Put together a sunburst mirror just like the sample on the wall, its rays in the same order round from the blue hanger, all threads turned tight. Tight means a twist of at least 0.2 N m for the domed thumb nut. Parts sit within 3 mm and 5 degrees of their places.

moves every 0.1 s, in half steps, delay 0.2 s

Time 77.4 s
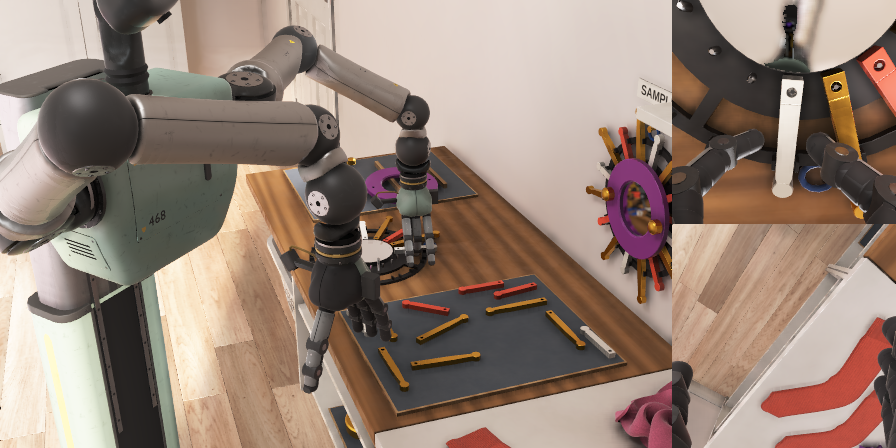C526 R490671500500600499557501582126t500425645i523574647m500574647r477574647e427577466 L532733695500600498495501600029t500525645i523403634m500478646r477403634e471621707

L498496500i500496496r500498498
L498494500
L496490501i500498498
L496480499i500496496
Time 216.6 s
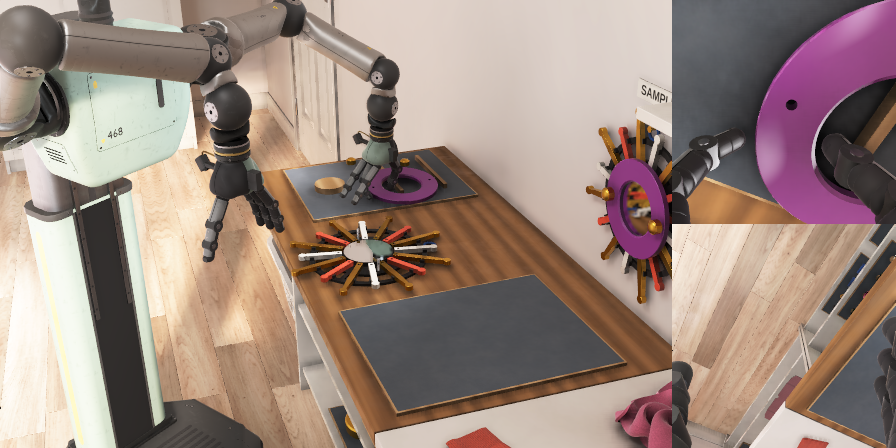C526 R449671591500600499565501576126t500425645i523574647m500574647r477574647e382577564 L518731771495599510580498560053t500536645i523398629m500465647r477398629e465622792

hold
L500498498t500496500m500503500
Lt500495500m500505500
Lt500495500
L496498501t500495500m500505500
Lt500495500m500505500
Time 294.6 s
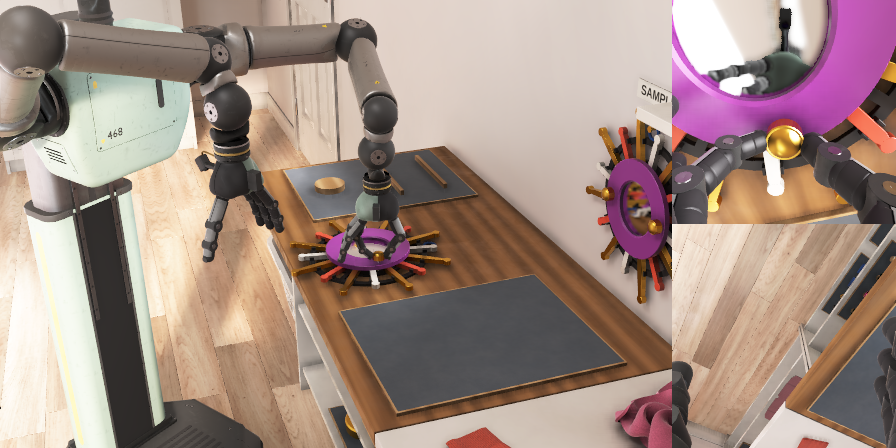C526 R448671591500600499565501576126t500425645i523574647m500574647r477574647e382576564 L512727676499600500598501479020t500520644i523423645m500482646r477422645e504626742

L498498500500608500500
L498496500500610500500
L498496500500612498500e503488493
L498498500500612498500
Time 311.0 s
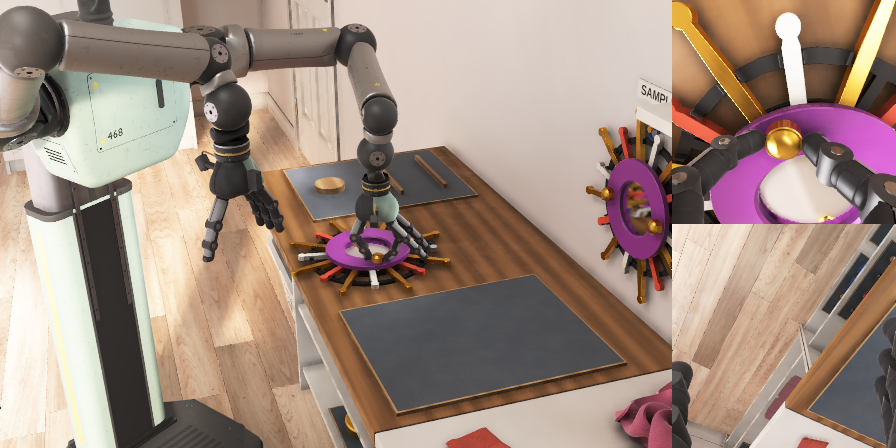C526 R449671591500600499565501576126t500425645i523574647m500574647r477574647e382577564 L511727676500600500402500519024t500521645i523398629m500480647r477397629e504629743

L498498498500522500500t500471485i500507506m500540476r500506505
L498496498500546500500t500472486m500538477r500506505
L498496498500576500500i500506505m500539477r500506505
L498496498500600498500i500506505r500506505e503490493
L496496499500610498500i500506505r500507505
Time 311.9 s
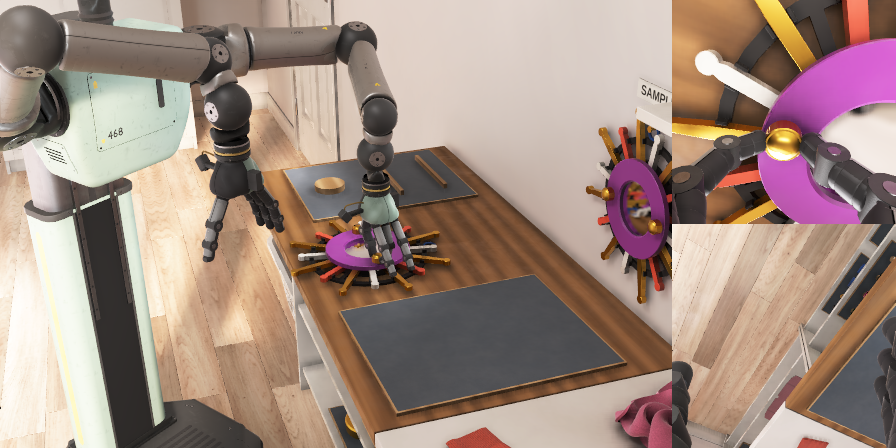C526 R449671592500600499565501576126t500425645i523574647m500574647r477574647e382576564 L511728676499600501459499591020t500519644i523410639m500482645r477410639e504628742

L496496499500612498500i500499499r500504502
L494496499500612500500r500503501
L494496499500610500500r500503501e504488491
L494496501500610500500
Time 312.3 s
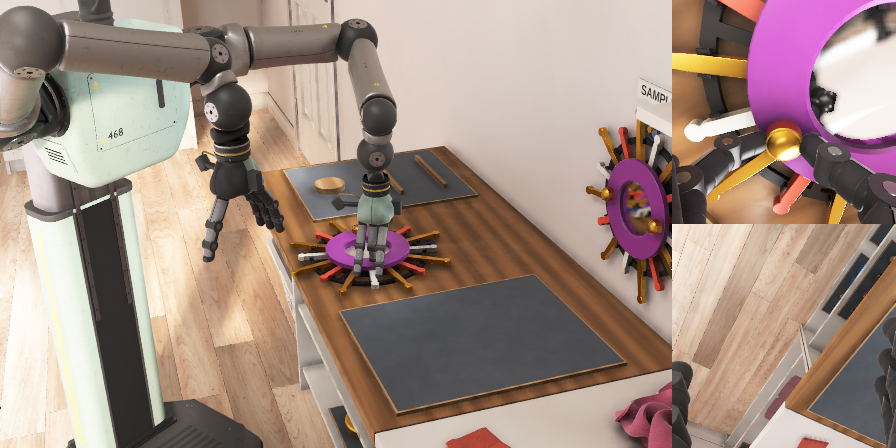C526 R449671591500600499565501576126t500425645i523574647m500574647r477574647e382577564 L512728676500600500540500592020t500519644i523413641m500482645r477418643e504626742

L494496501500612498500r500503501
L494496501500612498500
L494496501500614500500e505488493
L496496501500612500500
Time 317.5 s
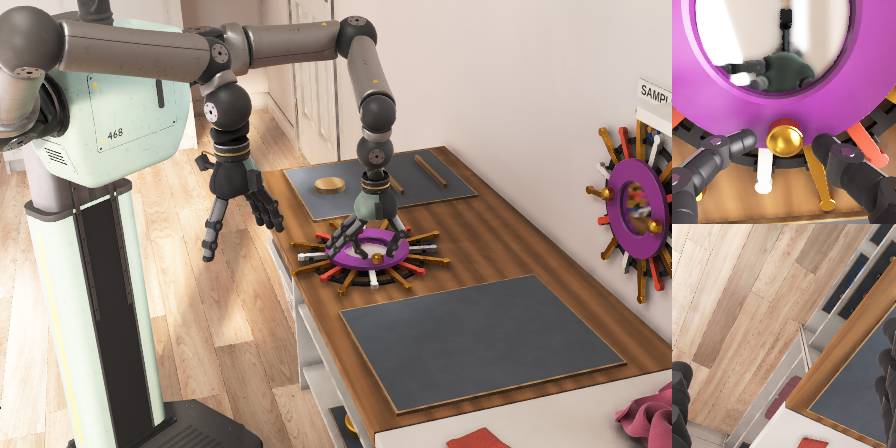C526 R449671592500600499565501576126t500425645i523574647m500574647r477574647e382577564 L511726676499600500599501517038t500529645i523398629m500473646r477398629e504625742

L498496498500390502500
L498498500502390500500
L500498500502390500500
L498498498500388500500e500504500
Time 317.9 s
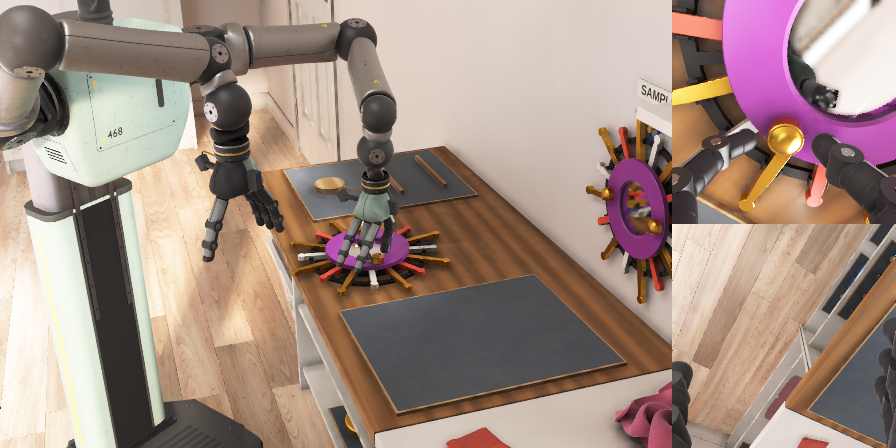C526 R449671591500600499565501576126t500425645i523574647m500574647r477574647e382576564 L511726675499600500553501585038t500529645i523398629m500473646r477398629e504627742

L498498500500388500500
L498496500500390500500
L498498500500388502500
L498500500500390502500e501504496
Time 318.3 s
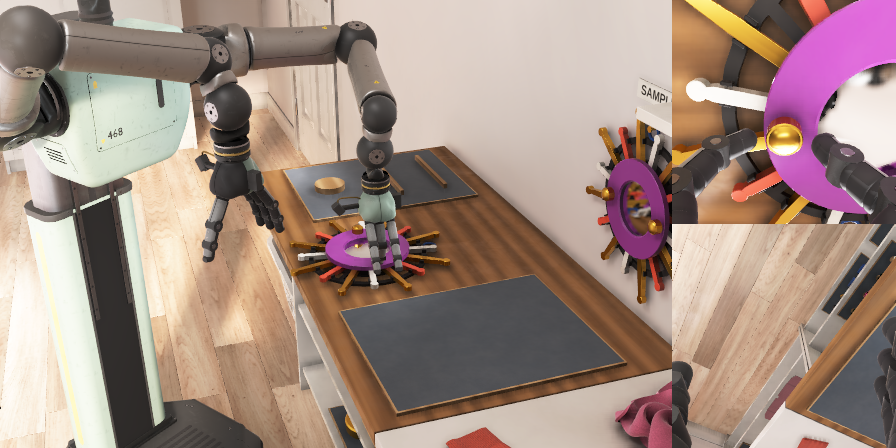C526 R449671591500600499565501576126t500425645i523574647m500574647r477574647e382577564 L511726675500600500484500599038t500529645i523398629m500473646r477398629e504628742

L498502500500392500500
L500500498500410500500
L498502500500436500500
L498500500500466500500
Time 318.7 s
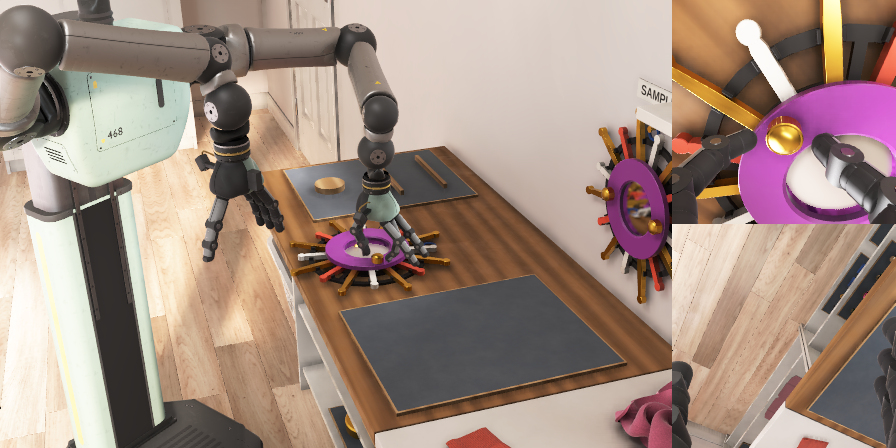C526 R449671591500600499565501576126t500425645i523574647m500574647r477574647e382576564 L512726676499600500411499546038t500529645i523398629m500473646r477398629e504630743

L496500501
hold
hold
L496498499t500499500m500501500
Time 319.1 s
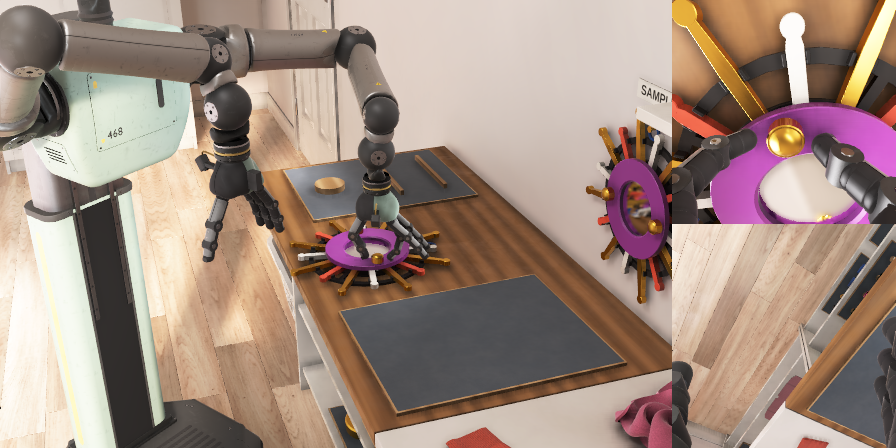C526 R449671591500600499565501576126t500425645i523574647m500574647r477574647e382576564 L512727676499600500401499517038t500529645i523398629m500473646r477398629e503631743

L496500499t500496500m500505500
hold
Lt500496500m500505500
Lt500496500m500505500
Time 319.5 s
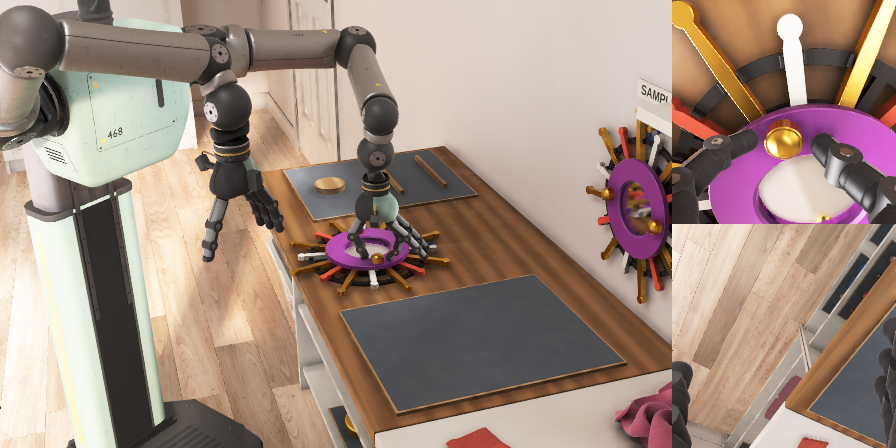C526 R449671591500600499565501576126t500425645i523574647m500574647r477574647e382576564 L511727675499600500402499517036t500528645i523398629m500474646r477398629e504631743

Lt500496500m500505500
Lt500496500m500505500
L498498500t500496500m500499500
Lt500501500m500502499
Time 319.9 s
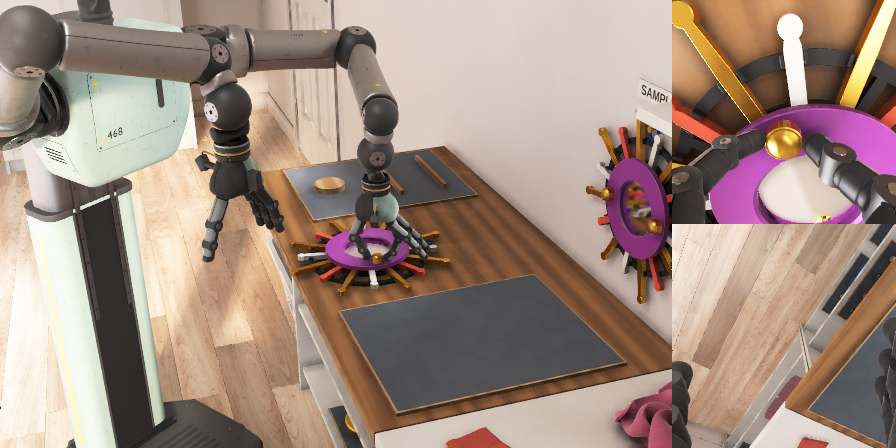C526 R449671591500600499565501576126t500425645i523574647m500574647r477574647e382576564 L511727675499600500402499518025t500523645i523398629m500480647r477398629e504631743

L498498498500504500500t500490497i500503503m500518493r500502502
L498498498500524500500t500480492i500505504m500533484r500506505
L496498499500548498500t500472486i500506505m500541475
L496498499500576498500i500506505m500540476r500506505e503494493
L496498499500598498500t500473487i500506505m500540476r500506505
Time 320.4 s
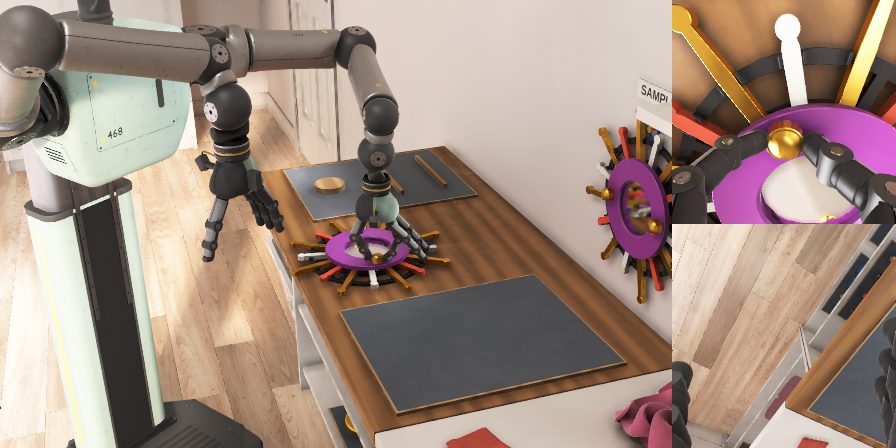C526 R449671591500600499565501576126t500425645i523574647m500574647r477574647e382576564 L511727675499600500403499525021t500521644i523399631m500482646r477399631e504631743

L496498499500608500500i500507505r500507505
L496498499500610500500i500507505r500507505e503492493
L496498499500612500500i500507504
L496498499500612498500i500507504r500505503
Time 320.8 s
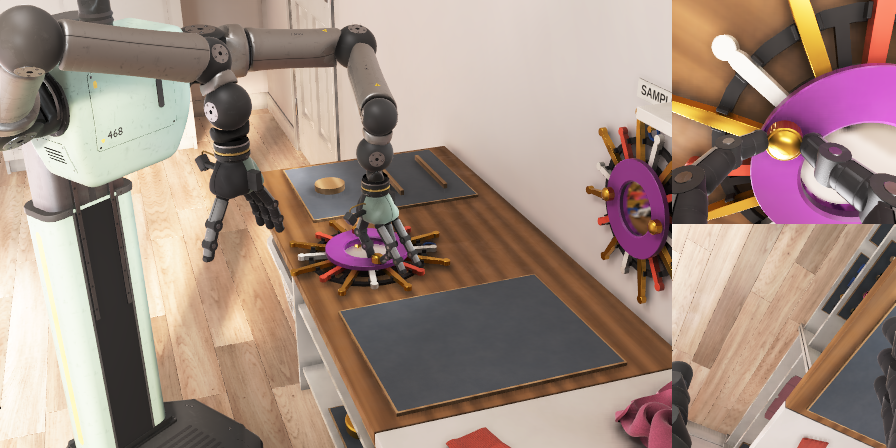C526 R449671592500600499565501576126t500425645i523574647m500574647r477574647e382576564 L511728675499600500440499580020t500520644i523407637m500482646r477407637e504630742

L496498499500612498500i500507504r500503502e502490498
L496498499500612500500i500507504r500503502
L496498499500612500500
L496498499500612500500
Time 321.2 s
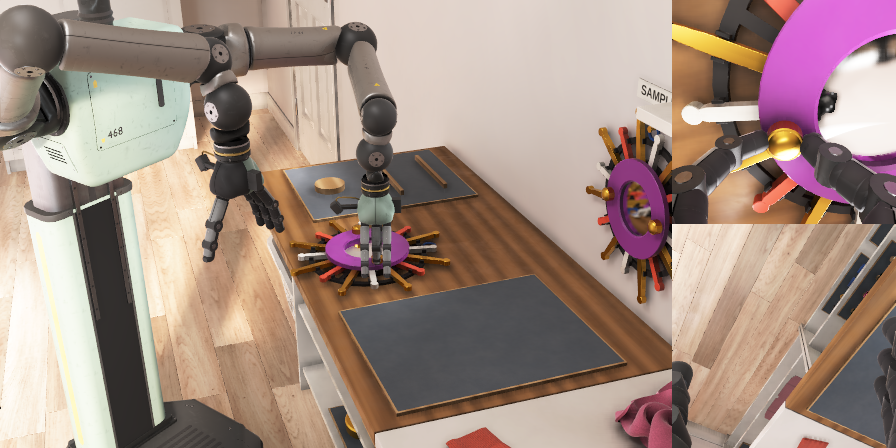C526 R449671592500600499565501576126t500425645i523574647m500574647r477574647e382576564 L511728675500600500519500598020t500520644i523415641m500483646r477413641e504628742

L496498499500610498500e503490493
L496498499500612498500i500502501r500499499
L496498499500614500500
L496498501500614500500
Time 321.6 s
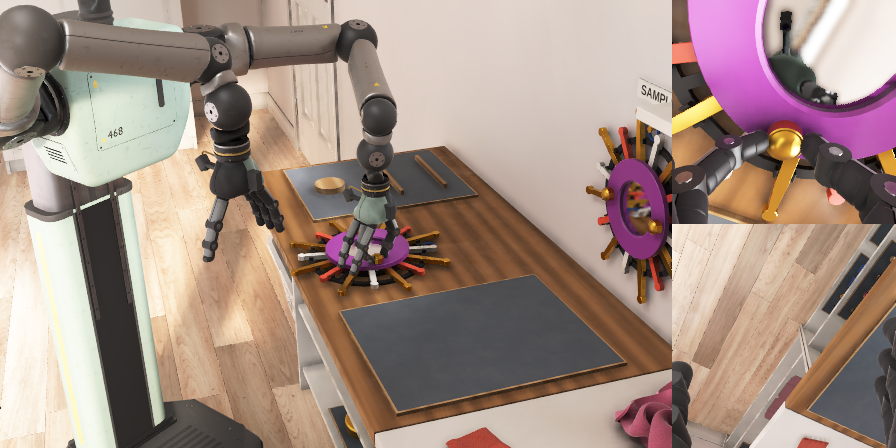C526 R449671592500600499565501576126t500425645i523574647m500574647r477574647e382576564 L511728676499600500585500553020t500520644i523420644m500483646r477414642e504626742

L496498501500610498500r500502501e505486493
L496498499500610498500
L496498499500612500500i500501500r500504502
L496498501500610500500
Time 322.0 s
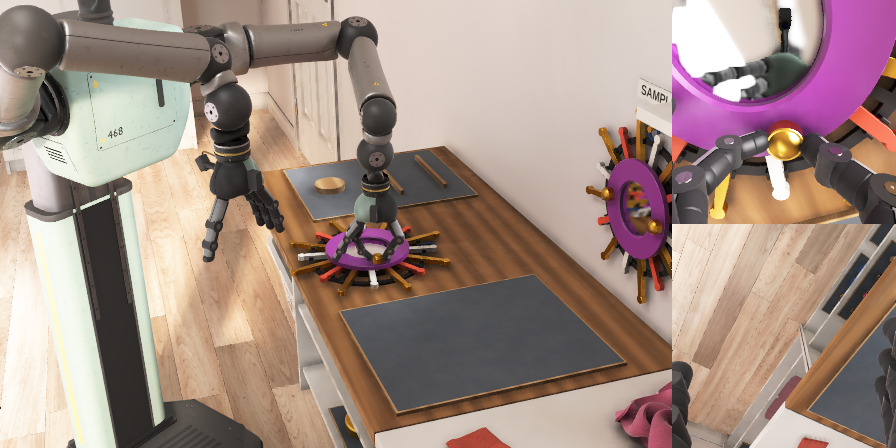C526 R449671591500600499565501576126t500425645i523574647m500574647r477574647e382576564 L511728676499600500598501482020t500520644i523421645m500483646r477413641e504624741

L496498501500610498500
L496498499500612498500r500503501e503490493
L496498499500612500500
L496498499500612500500
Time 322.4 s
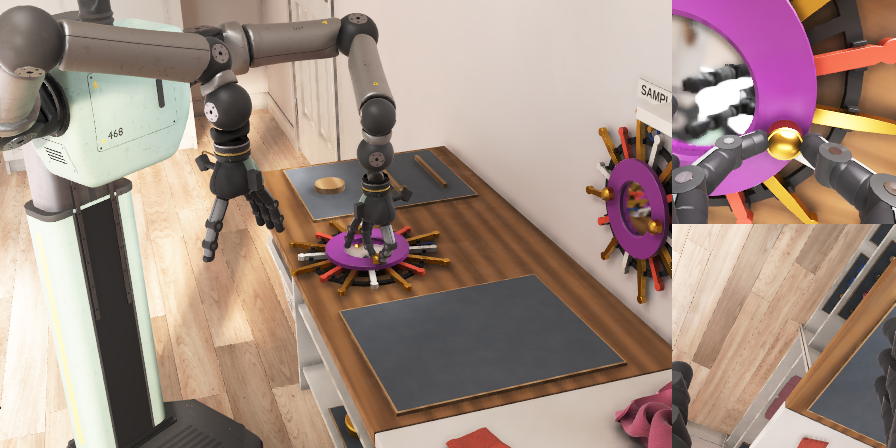C526 R449671591500600499565501576126t500425645i523574647m500574647r477574647e382576564 L511728676500600500544501410020t500520644i523422645m500483646r477417643e505623740

L496498501498612500500r500503501e501488496
L496498501498612500500
L496498499500612498500
L496498499500610498500
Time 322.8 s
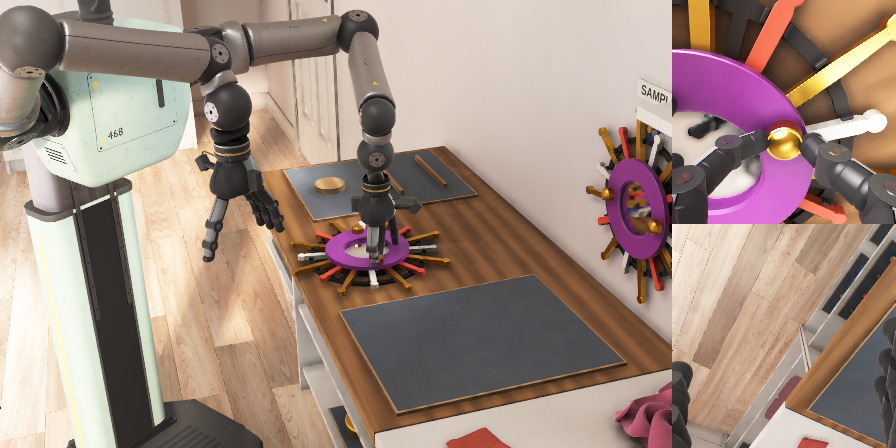C526 R449671591500600499565501576126t500425645i523574647m500574647r477574647e382577564 L511728676499600500463500407020t500520644i523422645m500483646r477420644e505620739

L496498499500588500500
L496498499500562500500e502490491
L496498499500534500500
L496498501500512500500
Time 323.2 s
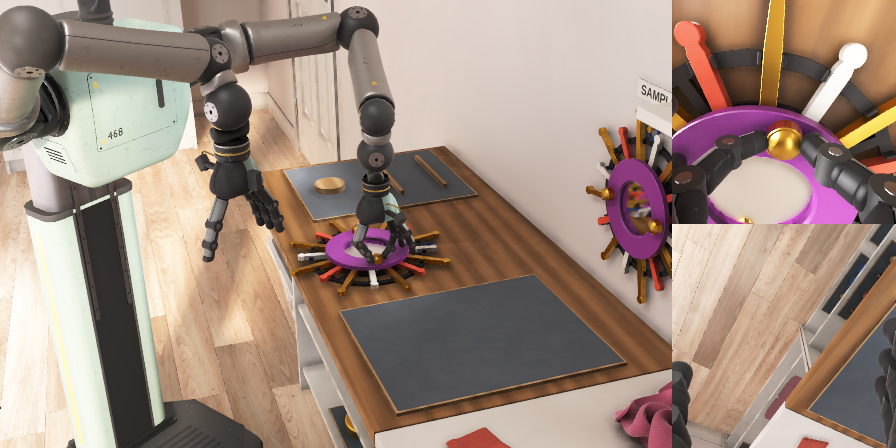C526 R449671591500600499565501576126t500425645i523574647m500574647r477574647e382577564 L511728675499600501409500459020t500520644i523422645m500482646r477422645e505619738

hold
hold
Lt500480491m500532484
Lt500493498m500512496
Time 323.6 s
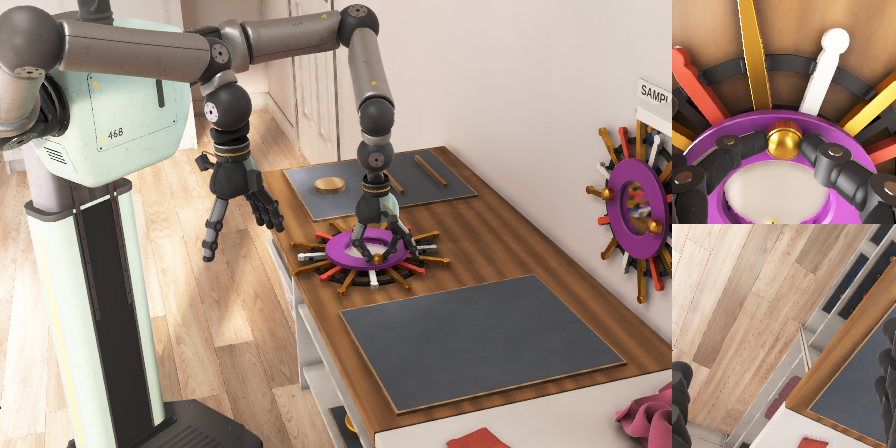C526 R449671591500600499565501576126t500425645i523574647m500574647r477574647e382577564 L511728675499600501403500474020t500520644i523422645m500482646r477422645e505618738

L496496501t500501500m500500501
Lm500499500
Lt500501500
Lt500501500
Lt500503500m500499499
Lt500507500i500492496m500494499r500492496
Lt500507500i500486492m500493499r500486492
Lt500505500i500486492m500494500r500486492
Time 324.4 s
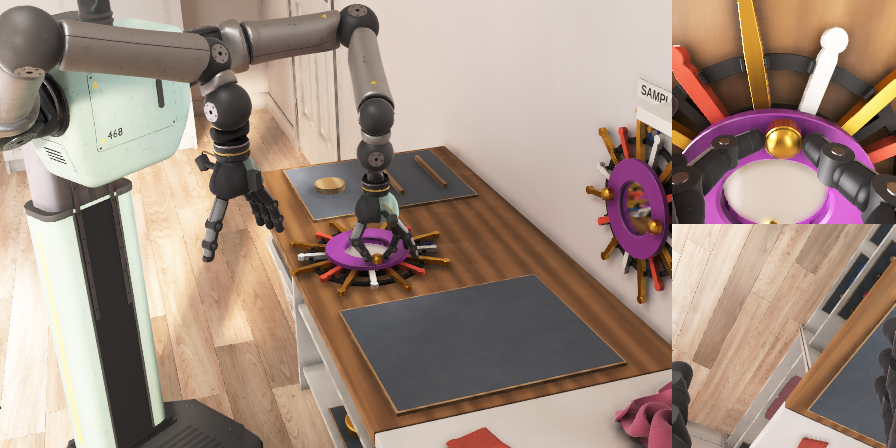C526 R449671591500600499565501576126t500425645i523574647m500574647r477574647e382577564 L511727675499600501404500474026t500522644i523422645m500479647r477422645e505618738

Li500487491m500497501r500487492
L498496498t500501501i500489492m500500501r500490493
L498496498500496500500i500491493r500492494
L498494500500476500500r500493494
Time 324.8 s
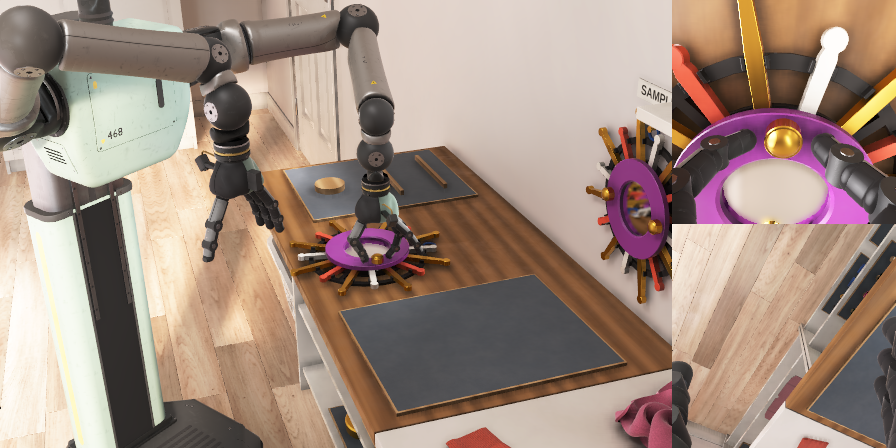C526 R449671591500600499565501576126t500425645i523574647m500574647r477574647e382577564 L511728676499600501404499474038t500529644i523408637m500473646r477408637e505618738

L498492500500450500500i500496497r500495496
L498494500500420500500
L498496500500396500500
L498498500500386500500e500508500
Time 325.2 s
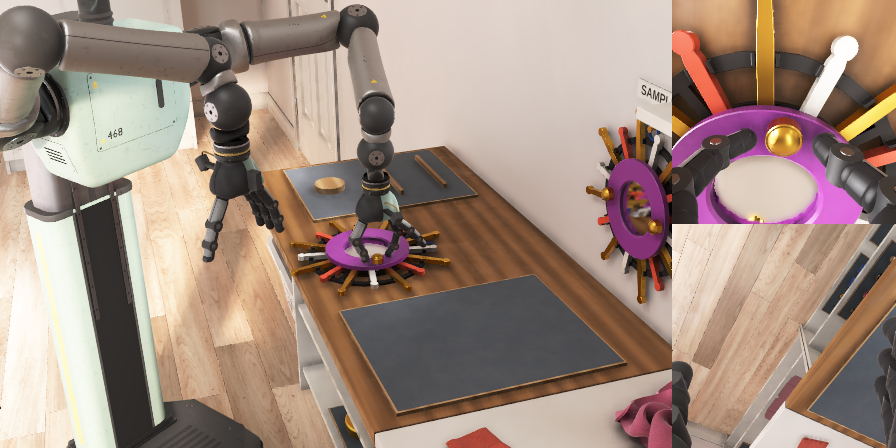C526 R449671591500600499565501576126t500425645i523574647m500574647r477574647e382577564 L511727676499600501408499461038t500529645i523399631m500473647r477400631e505618739

L496498501500382500500
L496498501500384502500
L496498501500384502500
L496498501502382500500e502508498
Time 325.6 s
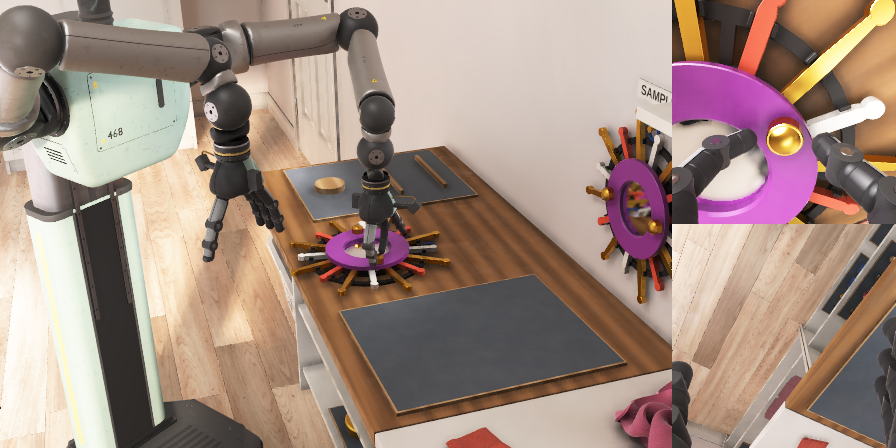C526 R449671592500600499565501576126t500425645i523574647m500574647r477574647e382576564 L511726676500600500460500408038t500529645i523397629m500473647r477397629e505620740

L496498499502382500500
L498498498500382500500
L498498500500382502500e502508500
L496496499500386502500
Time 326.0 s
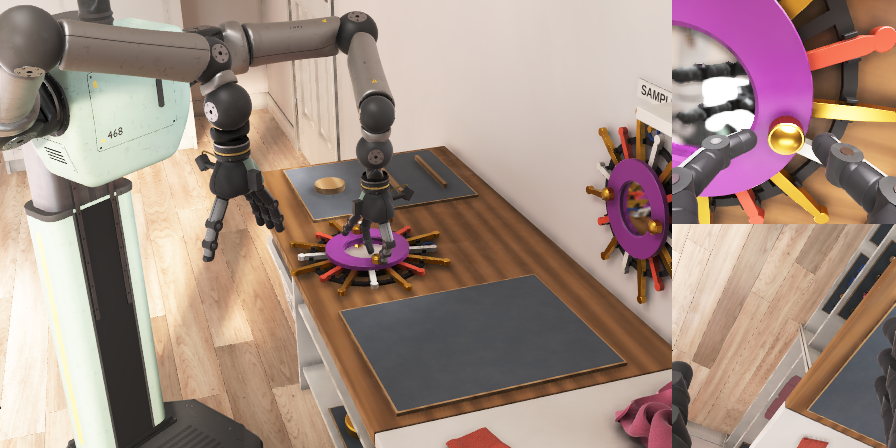C526 R449671592500600499565501576126t500425645i523574647m500574647r477574647e382576564 L511726676500600500554501416038t500529645i523397629m500473647r477397629e504622741

L496496499500384500500
L498498498500384500500e502506498
L498498498500384502500
L498496498500382502500
